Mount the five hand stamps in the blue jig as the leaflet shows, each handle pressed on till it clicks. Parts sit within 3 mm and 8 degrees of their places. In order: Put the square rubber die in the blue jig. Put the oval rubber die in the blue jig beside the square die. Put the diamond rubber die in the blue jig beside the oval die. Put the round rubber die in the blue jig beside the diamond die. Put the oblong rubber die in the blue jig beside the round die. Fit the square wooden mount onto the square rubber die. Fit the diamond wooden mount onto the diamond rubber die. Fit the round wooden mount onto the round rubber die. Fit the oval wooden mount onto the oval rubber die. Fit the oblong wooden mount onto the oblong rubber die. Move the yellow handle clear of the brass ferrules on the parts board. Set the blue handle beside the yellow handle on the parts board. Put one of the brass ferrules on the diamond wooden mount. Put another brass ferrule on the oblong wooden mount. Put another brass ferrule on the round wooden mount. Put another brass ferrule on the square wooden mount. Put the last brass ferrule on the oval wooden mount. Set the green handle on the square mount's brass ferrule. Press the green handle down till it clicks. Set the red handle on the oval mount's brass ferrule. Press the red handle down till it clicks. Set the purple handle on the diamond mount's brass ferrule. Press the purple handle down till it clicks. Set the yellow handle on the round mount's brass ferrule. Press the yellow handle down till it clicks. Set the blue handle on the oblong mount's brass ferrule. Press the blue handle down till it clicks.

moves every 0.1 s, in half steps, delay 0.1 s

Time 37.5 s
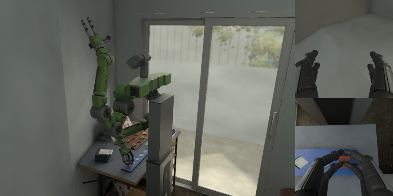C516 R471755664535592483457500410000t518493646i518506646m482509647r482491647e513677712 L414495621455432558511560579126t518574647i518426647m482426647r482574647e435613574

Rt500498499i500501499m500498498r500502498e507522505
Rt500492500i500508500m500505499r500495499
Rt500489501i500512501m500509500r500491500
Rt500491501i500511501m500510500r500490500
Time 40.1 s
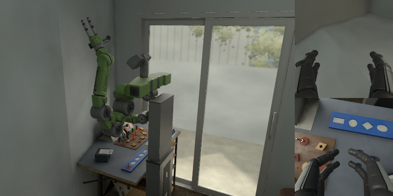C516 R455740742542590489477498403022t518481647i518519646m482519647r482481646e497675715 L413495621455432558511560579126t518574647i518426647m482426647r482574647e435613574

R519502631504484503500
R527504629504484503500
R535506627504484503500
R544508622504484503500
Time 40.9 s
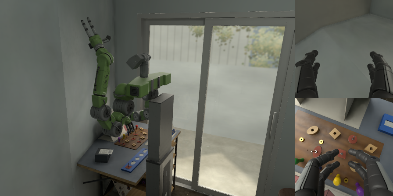C516 R468743795541591498497499400022t518481647i518519646m482519647r482481646e488680736 L413495621455432558511560579126t518574647i518426647m482426647r482574647e435613574

R545518612504486503500
R532522592504488503500
R519522567503490501500
R509514536
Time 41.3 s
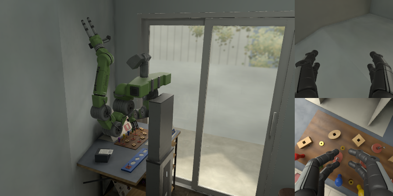C516 R476747818539592501506498400022t518481647i518519646m482519647r482481646e487679750 L413495622455432558511560579126t518574647i518426647m482426647r482574647e435613574

hold
R502500499
R501498497503500501500
R502502499
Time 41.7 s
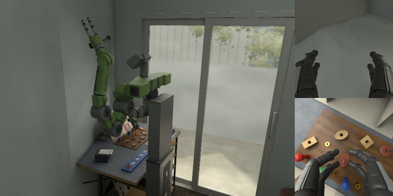C516 R477749823539592502508499400022t518481647i518519646m482519647r482481646e487679753 L413495622455432558511560579126t518574647i518426647m482426647r482574647e436613574

R500516500503500501500
R499532498
R498540496
R499536498
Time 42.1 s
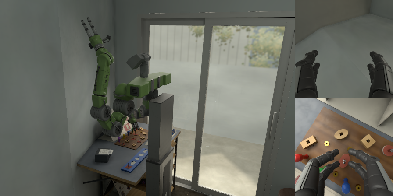C516 R477752823539592503508500400022t518481647i518519646m482519647r482481646e487680753 L413495622455432558511560579126t518574647i518426647m482426647r482574647e435613574

R502520499503498501500
hold
hold
hold
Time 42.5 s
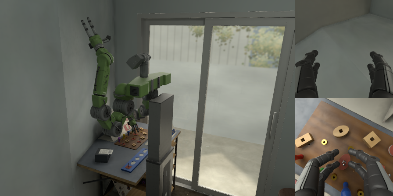C516 R477757822539592505509501400022t518481647i518519646m482519647r482481646e486681753 L413495622455432558511560579126t518574647i518426647m482426647r482574647e435613574

hold
hold
Rt500505500i500495500m500494500r500505500
hold
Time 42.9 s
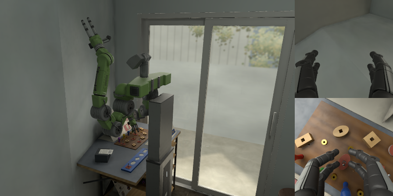C516 R477757822539592505509501400022t518481647i518519646m482519647r482481646e486681753 L413495622455432558511560579126t518574647i518426647m482426647r482574647e435613574

Rt500505500i500495500m500494500
Rt500505500i500495500m500494500r500505500
Rt500505500i500495500m500494500r500505500
Rt500505500i500495500m500494500r500505500
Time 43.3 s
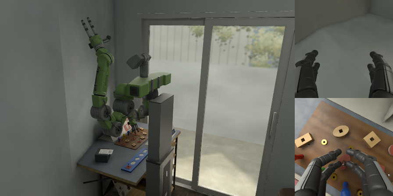C516 R477757822539592505509501400008t518488647i518513647m482511647r482487647e487681753 L413495622455432558511560579126t518574647i518426647m482426647r482574647e435613574

Rt500505500i500495500m500494500r500505500
Rt500505500i500495500m500499499r500501500
Rt500504500i500495500m500499499
Rt500502499i500496498m500492497r500506498
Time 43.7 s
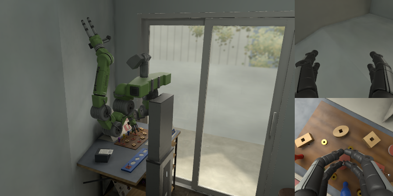C516 R477757822539592505509501400000t518494647i518508647m482509648r482489647e487681753 L413495622455432558511560579126t518574647i518426647m482426647r482574647e435613574

Rt500502498i500496497m500491497r500507497
Rm500492497
hold
hold
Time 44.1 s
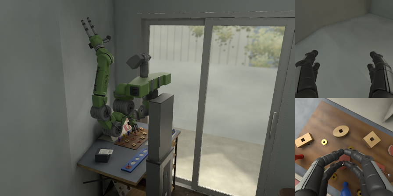C516 R477757822539592505509501400000t518494646i518507646m482508647r482490647e487681753 L413495622455432558511560579126t518574647i518426647m482426647r482574647e435613574

Rr500506498
R501498497
hold
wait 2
R501466497498502501500
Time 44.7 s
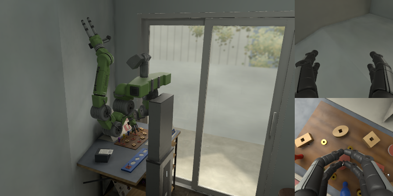C516 R477757822539592505509501400000t518494646i518507646m482508647r482490647e487681752 L413495622455432558511560579126t518574647i518426647m482426647r482574647e435613574

R495432491498508501500
R480416472500528504500
R466416450500550504500
R456428440498562505500
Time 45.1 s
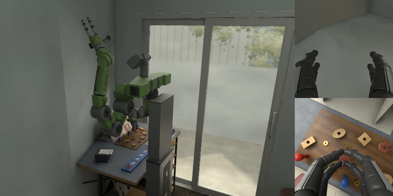C516 R475746820537593501500502400000t518494646i518507646m482508647r482489647e487679751 L413495622455432558511560579126t518574647i518426647m482426647r482574647e435613574

R451444436499566507500
R450452434499566507500
R450454434498568505500
R447454433501568506500
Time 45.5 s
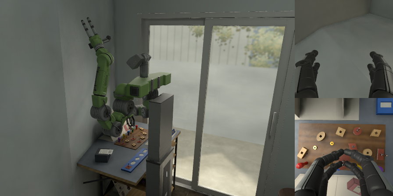C516 R464733806530595487456502410000t518494646i518507646m482508647r482489647e485670748 L413495622455432558511560579126t518574647i518426647m482426647r482574647e435613574

R447452433501568506500
R447452433501568506500e503464473
R448454435502566504500e504480470
R446456434502566504500e507490467
